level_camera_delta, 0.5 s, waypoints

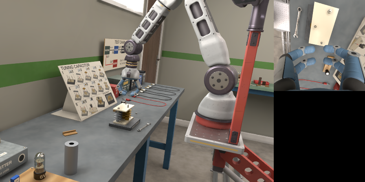R -16 304 1216, -1 100 0, -100 -1 9, 20, tips 18 -18 130, 18 18 131, -18 18 130, -18 -18 131. Base. Camera 442, 2 22 97, 100 -9 0

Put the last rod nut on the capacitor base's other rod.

R549560597501559500499t500500500i500500500m500500500r500500500 B500500500
